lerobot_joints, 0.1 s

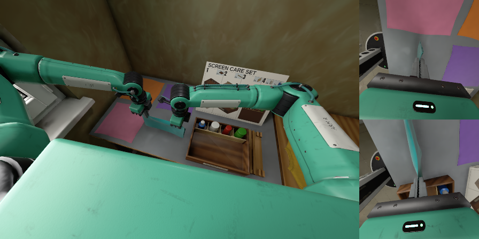R joints 78 9 -93 109 77 -88 19, 414 75 131, 0 1 -100, 99 -15 0, 2. L joints 100 58 -119 127 -98 70 -30, 441 261 132, 0 -1 -100, 99 -15 0, 2. Torso joints 659. Base. Head 12 57. Camera 123 16 656, 53 11 -84, 20 -98 0
{"right_j1.pos": 77.7, "right_j2.pos": 9.4, "right_j3.pos": -93.5, "right_j4.pos": 109.3, "right_j5.pos": 76.6, "right_j6.pos": -88.3, "right_j7.pos": 19.0, "right_grip.pos": 2, "left_j1.pos": 100.0, "left_j2.pos": 57.7, "left_j3.pos": -119.0, "left_j4.pos": 126.9, "left_j5.pos": -98.1, "left_j6.pos": 70.3, "left_j7.pos": -29.6, "left_grip.pos": 2, "t1.pos": 658.7, "forward.pos": 0.0, "left.pos": 0.0, "turn_left.pos": 0.0, "pan.pos": 11.6, "tilt.pos": 57.4}

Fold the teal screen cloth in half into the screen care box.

{"right_j1.pos": 79.7, "right_j2.pos": 9.3, "right_j3.pos": -91.1, "right_j4.pos": 110.2, "right_j5.pos": 79.4, "right_j6.pos": -90.4, "right_j7.pos": 19.4, "right_grip.pos": 0, "left_j1.pos": 102.5, "left_j2.pos": 58.2, "left_j3.pos": -117.1, "left_j4.pos": 127.8, "left_j5.pos": -94.8, "left_j6.pos": 73.3, "left_j7.pos": -30.1, "left_grip.pos": 1, "t1.pos": 658.8, "forward.pos": 0.0, "left.pos": 0.0, "turn_left.pos": 0.0, "pan.pos": 11.5, "tilt.pos": 57.3}
